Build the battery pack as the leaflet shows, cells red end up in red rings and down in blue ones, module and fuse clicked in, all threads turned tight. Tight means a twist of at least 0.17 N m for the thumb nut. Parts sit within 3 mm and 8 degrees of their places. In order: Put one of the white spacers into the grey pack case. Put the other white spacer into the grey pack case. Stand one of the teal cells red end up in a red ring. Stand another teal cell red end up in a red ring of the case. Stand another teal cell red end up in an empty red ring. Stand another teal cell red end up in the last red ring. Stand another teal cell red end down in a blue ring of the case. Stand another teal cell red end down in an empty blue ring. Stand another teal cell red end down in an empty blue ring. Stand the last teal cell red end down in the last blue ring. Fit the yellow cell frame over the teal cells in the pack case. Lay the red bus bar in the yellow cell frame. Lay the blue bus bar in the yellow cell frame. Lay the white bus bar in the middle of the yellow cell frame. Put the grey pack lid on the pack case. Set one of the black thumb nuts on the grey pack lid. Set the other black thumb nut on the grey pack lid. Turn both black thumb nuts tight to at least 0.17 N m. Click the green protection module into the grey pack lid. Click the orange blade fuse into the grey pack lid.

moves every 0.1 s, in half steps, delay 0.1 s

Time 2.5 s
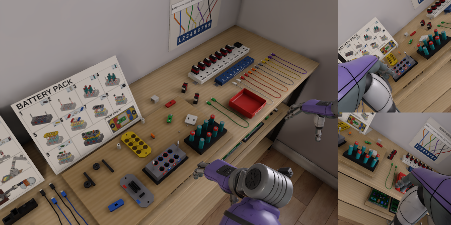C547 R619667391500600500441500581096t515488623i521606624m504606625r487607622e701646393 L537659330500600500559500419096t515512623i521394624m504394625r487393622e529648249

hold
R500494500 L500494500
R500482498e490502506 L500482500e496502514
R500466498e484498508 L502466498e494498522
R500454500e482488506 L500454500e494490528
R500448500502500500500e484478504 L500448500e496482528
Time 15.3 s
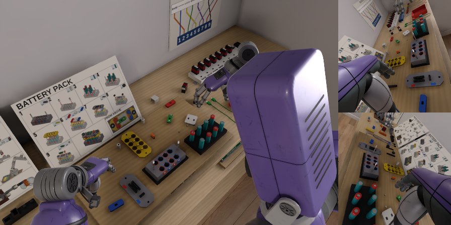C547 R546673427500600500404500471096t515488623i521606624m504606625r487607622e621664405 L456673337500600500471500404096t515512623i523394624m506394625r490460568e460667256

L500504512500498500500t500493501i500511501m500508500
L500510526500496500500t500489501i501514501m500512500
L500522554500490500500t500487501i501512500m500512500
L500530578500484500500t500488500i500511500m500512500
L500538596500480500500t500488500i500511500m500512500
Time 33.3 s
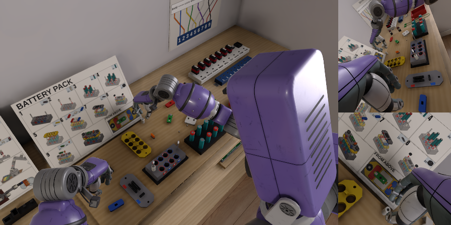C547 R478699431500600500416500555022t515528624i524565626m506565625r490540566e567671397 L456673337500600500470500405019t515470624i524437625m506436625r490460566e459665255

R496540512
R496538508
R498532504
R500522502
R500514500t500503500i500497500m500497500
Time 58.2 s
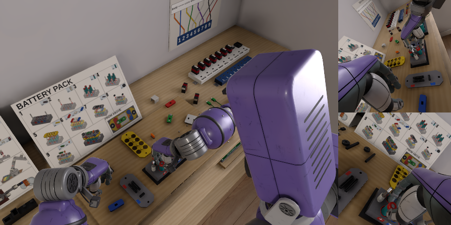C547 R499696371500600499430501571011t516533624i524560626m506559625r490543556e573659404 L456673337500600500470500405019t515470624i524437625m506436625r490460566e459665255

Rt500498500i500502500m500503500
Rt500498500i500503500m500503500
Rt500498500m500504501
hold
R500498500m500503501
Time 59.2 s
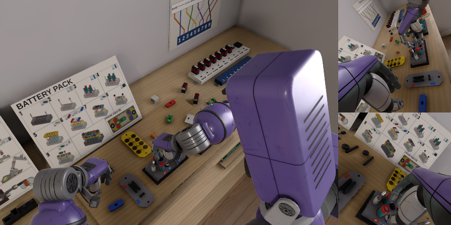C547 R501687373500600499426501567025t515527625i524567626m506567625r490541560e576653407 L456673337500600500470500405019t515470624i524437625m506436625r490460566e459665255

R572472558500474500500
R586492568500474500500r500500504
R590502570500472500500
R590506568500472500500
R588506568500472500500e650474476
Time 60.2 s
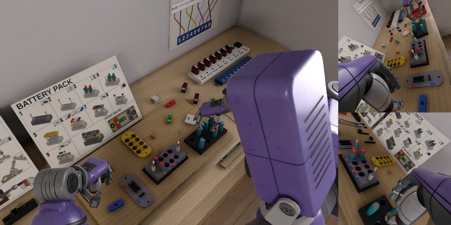C547 R542685406500600500404500527026t515527625i524568626m506567625r490540566e638643402 L456673337500600500470500405019t515470624i524437625m506436625r490460566e459665255

R548504538500484500500
R532504524500490500500
R520502518502494500500
R510502508
hold
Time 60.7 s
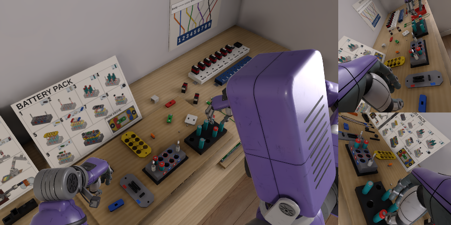C547 R552686414499600500401499516026t515527625i524568626m506567625r490540566e649640395 L456673337500600500470500405019t515470624i524437625m506436625r490460566e459665255

hold
hold
R500514500
R500530500
R500544500
R500544500t500503500i500495500m500497500
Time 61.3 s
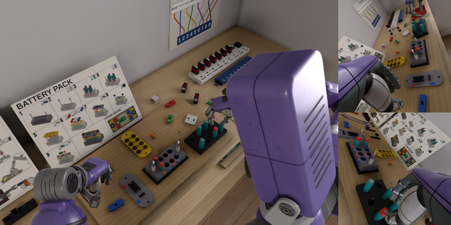C547 R552690414500600500401500516026t515527625i524568626m506567625r490540566e649640395 L456673337500600500470500405019t515470624i524437625m506436625r490460566e459665255

R500536500t500505500i500493500m500495500
R500524500t500505500i500493500m500495500
R500514500t500505500i500493499m500495500
R500506500t500505500i500493499m500495500
Rt499500500i500498500m500495500
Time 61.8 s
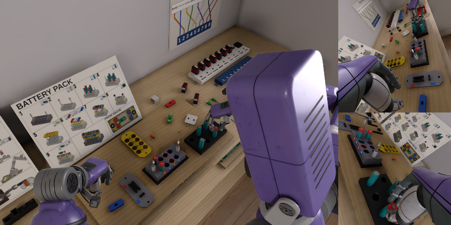C547 R552697414500600500401499516013t515532625i524559626m506561626r490540566e649641396 L456673337500600500470500405019t515470624i524437625m506436625r490460566e459665255

R500502500498500498500t500504499i499498499m500499499
Rt501509497i499497498m500498498r500500498
Rt501514496i499495498m500496498r500500497
Rt501511497m500496498r500500497
Rt501509497r500500497
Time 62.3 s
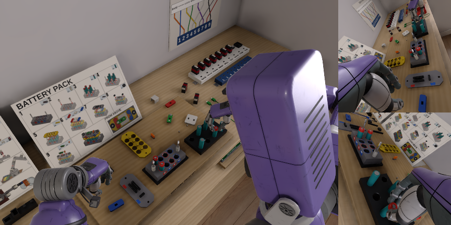C547 R552698414500600499401500516011t515534624i524558625m506560625r490540564e648641396 L456673337500600500470500405019t515470624i524437625m506436625r490460566e459665255

R500498500m500495498r500500497
R500486500
R500468500r500501497
R496438498
R488416494
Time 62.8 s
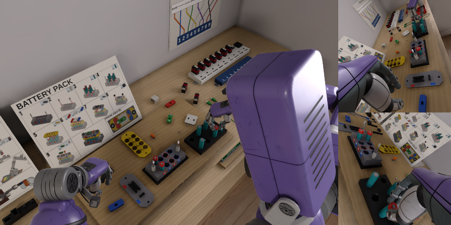C547 R552693414500600500401500516011t516533624i524558625m506560625r490541559e648640396 L456673337500600500470500405019t515470624i524437625m506436625r490460566e459665255

R466410482r500501498
R444420470
R424444460e428510546
R410464454t501510497r500501499e408510550
R402476448e396510548
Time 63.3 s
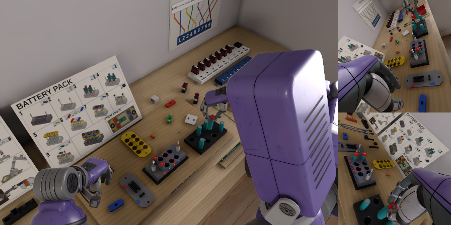C547 R542675409500600500401500516011t516533624i524558625m506560625r490542557e639642402 L456673337500600500470500405019t515470624i524437625m506436625r490460566e459665255

R400482446
R402480448
R404484448
R408496450
R414512452e402504504
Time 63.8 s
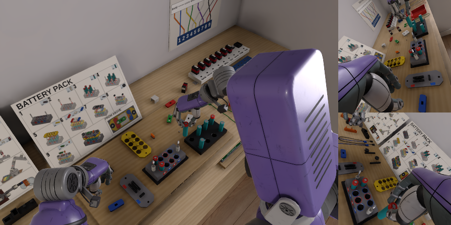C547 R517670395501600499401501516011t516533624i524558625m506560625r490543556e609644412 L456673337500600500470500405019t515470624i524437625m506436625r490460566e459665255

R434538462e434514500
R458558476t501511497
R480564490
R494556496
R500540500i499494498
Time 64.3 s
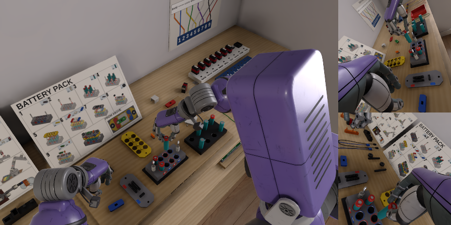C547 R502681386501600499401501516010t516534624i524558625m506560625r490543556e594650411 L456673337500600500470500405019t515470624i524437625m506436625r490460566e459665255

R500528500
R500518500
R500512500
R502508500
hold
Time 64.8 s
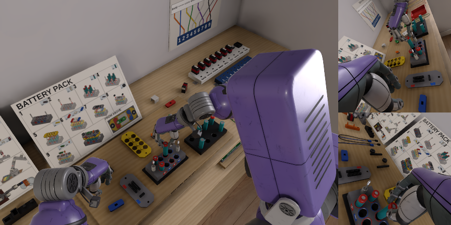C547 R502687386500600499401500516010t516534624i525558625m506560625r490543556e595652411 L456673337500600500470500405019t515470624i524437625m506436625r490460566e459665255

R500500500
hold
hold
R500504500502500502500
R498508498504500502500
R500508498
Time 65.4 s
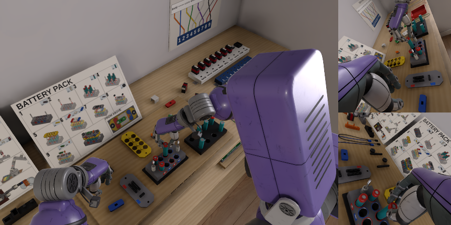C547 R502688386500600500401500516010t516534624i525558625m506560625r490543556e595653411 L456673337500600500470500405019t515470624i524437625m506436625r490460566e459665255

R500508498
R500508500
R500510500
R500510500
R500512500
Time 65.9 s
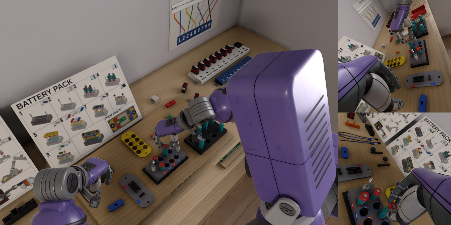C547 R502691386500600501401499516010t516534624i525558625m506560625r490543556e595654411 L456673337500600500470500405019t515470624i524437625m506436625r490460566e459665255

R500512500
R500512500
R500510500
R500510500
R500512500
